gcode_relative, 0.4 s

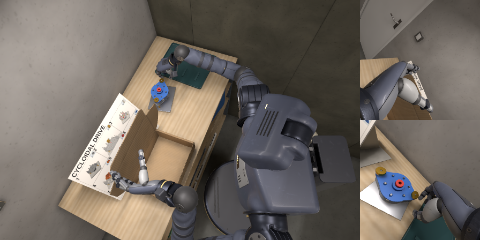R 450 -544 105, 0 0 -100, 99 -16 0, 18, tips 15 23 124, 15 69 125, 6 43 74, -10 40 66, -22 39 59. L 490 7 448, 54 -84 -5, -80 -53 27, 96, tips 15 12 123, 21 -106 124, 4 -106 125, -13 -107 122, -28 -104 102. Base. Camera 232 179 1198, 11 -39 -91, -99 -3 -11

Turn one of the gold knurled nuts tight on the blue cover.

T1 G91 G1 X32.1 Y10.0 Z0.0 A0.0 B0.0 C0.0 S17.8
T1 M100 (index) 0.2 1.9 0.1
